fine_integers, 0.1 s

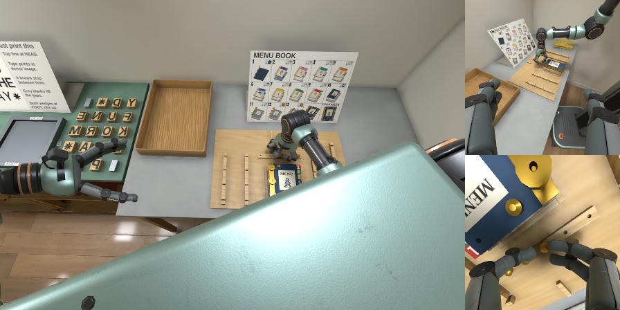R 393 -354 27, -1 0 -100, 84 54 -1, 18, tips 0 -18 130, 12 17 130, -12 17 131. L 381 144 355, 0 -87 -50, -100 0 0, 126, tips 0 75 145, 12 -74 147, -12 -74 147. Base. Camera 111 -23 816, 41 -16 -90, -37 -93 0
39337,-35444,2744,-15089,-27429,100,1780,0,-1808,12994,1151,1669,13049,-1152,1695,13057,38080,14395,35522,15818,-15836,9159,12610,0,7508,14547,1152,-7406,14655,-1152,-7407,14654,0,0,0

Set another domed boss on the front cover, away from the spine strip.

39374,-35492,2172,-14682,-27743,121,1795,0,-1788,12988,1151,1650,13039,-1152,1705,13050,38103,14379,35509,15813,-15838,9164,12610,0,7515,14544,1152,-7410,14652,-1152,-7409,14652,0,5,2
